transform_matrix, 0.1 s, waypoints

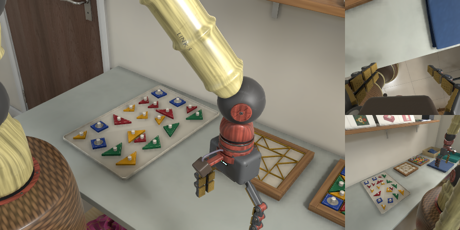R 390 -360 190, 0 0 -100, 0 -100 0, 132. Base. Camera -62 -757 832, 51 66 -56, 80 -61 1
matrix: 1.000 0.000 -0.002 0.390 0.000 -1.000 0.002 -0.360 -0.002 -0.002 -1.000 0.190; gripper: 0.132
base: 0.000 0.000 0.000

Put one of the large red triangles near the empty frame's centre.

matrix: 1.000 0.000 -0.001 0.390 0.000 -1.000 0.001 -0.360 -0.001 -0.001 -1.000 0.177
